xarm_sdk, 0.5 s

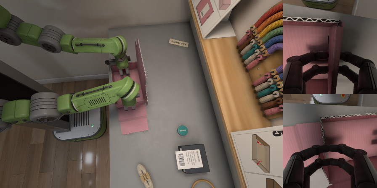R 544 -126 61, -6 14 -99, 3 99 13, 0, tips 18 -6 129, 18 4 130, -18 5 130, -18 -5 130. L 533 102 15, 1 8 -100, -5 100 8, 6, tips 18 12 126, 18 -9 124, -18 -10 124, -18 12 126. Base. Camera 595 -369 799, 3 35 -94, 99 -14 -2
right.set_servo_cartesian([543.6, -125.7, 61.1, 172.3, -3.5, 178.6])
right.set_gripper_position(0)
right.move_thumb(18.3, -5.8, 128.9)
right.move_index(18.4, 3.9, 129.6)
right.move_middle(-18.4, 4.9, 130.3)
right.move_ring(-18.4, -5.0, 130.0)
left.set_servo_cartesian([533.3, 102.5, 15.1, 175.4, 0.9, -177.3])
left.set_gripper_position(39)
left.move_thumb(18.1, 12.5, 125.8)
left.move_index(18.4, -9.4, 123.7)
left.move_middle(-18.4, -9.7, 123.9)
left.move_ring(-18.4, 12.3, 126.0)
base.move(0.0, 0.0, 0.0)

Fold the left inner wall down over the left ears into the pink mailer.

right.set_servo_cartesian([544.1, -126.1, 58.1, 172.4, -3.7, 178.6])
right.move_thumb(18.4, 7.0, 120.4)
right.move_index(18.4, -16.5, 113.6)
right.move_middle(-18.4, -17.7, 113.3)
right.move_ring(-18.4, 16.4, 113.5)
left.set_servo_cartesian([532.1, 103.1, 2.8, 175.2, 0.1, -177.4])
left.set_gripper_position(31)
left.move_thumb(18.1, 11.9, 126.2)
left.move_index(18.4, -8.4, 123.7)
left.move_middle(-18.4, -8.7, 123.9)
left.move_ring(-18.4, 11.3, 126.0)
base.move(0.0, -0.1, 0.0)
